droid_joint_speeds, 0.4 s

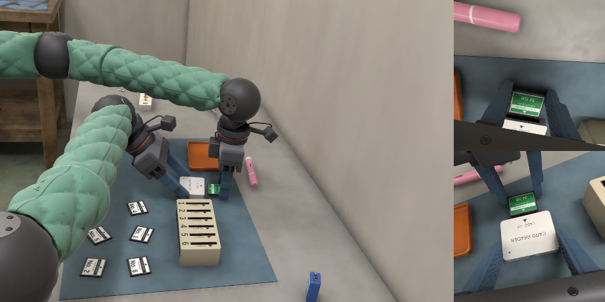R joints 89 15 -96 96 -137 86 -85, 874 110 21, 70 -12 -70, -17 -98 0, 69. L joints 86 23 -82 69 85 -96 35, 962 96 16, -5 1 -100, -18 -98 0, 42. Torso joints 542. Camera 732 -726 567, 24 85 -47, 97 -21 10

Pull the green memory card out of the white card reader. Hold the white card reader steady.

[0.00, 0.00, 0.00, 0.00, 0.00, 0.00, 0.00, 0.21, 0.05, 0.05, 0.04, 0.01, 0.01, -0.07, -0.03, 0.71, 0.000]
